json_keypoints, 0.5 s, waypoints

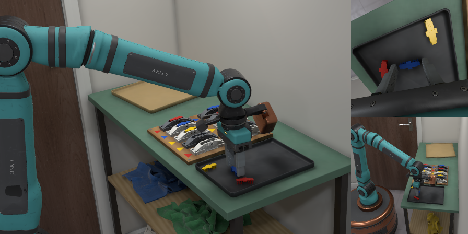R 622 -172 27, 0 0 -100, 10 100 0, 53. Camera -30 -1305 761, 36 84 -40, 90 -43 -9
{"arm": {"points": [622.5, -172.2, 146.8, 618.7, -208.3, 26.8, 625.7, -135.9, 26.8]}}

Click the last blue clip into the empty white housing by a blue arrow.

{"arm": {"points": [622.0, -171.9, 144.9, 619.1, -198.0, 24.8, 624.2, -145.5, 24.9]}}
